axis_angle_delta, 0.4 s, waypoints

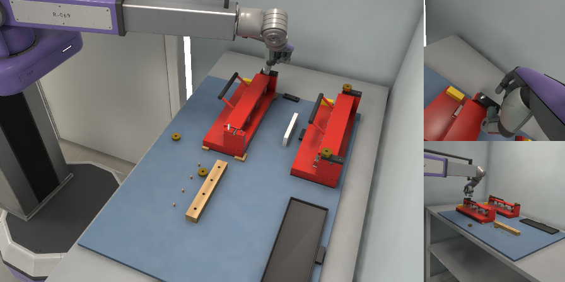R 713 395 122, -3 -4 -100, -5 100 -4, 13, tips 17 25 104, 17 71 106, 7 35 85, -8 30 73, -18 31 65. Base. Camera 1026 -629 820, -33 64 -69, 89 46 0

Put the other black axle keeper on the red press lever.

position: 0.9 0.3 0.5; rotation: 0.41 -0.85 -0.33 1.5; gripper: 1.3; thumb: 0.0 0.0 0.0; index: 0.0 -0.1 0.0; middle: -0.1 0.1 0.1; ring: 0.0 0.1 0.4; little: 0.0 0.2 0.3
base: 0.0 0.0 0.0
